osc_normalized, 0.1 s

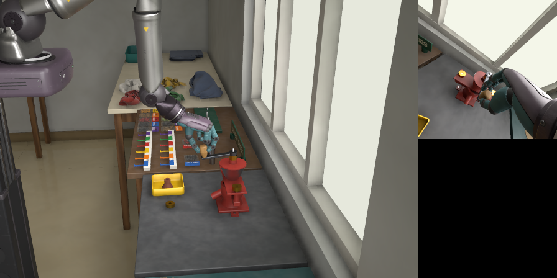R 536 21 209, 17 4 -98, 99 -1 17, 17, tips 15 29 124, 24 59 126, 6 61 125, -10 43 56, -22 42 50. Base. Camera 423 -1215 751, 10 92 -38, 99 -10 0

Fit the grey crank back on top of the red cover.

[0.000, 0.000, 0.000, 0.000, 0.000, 0.000, 0.53, -0.001, -0.016, 0.000, 0.000, 0.016, 0.000, 0.000, 0.015, 0.001, 0.000, 0.000, 0.000, 0.000, 0.000, 0.000, 0.000, 0.000, 0.000]
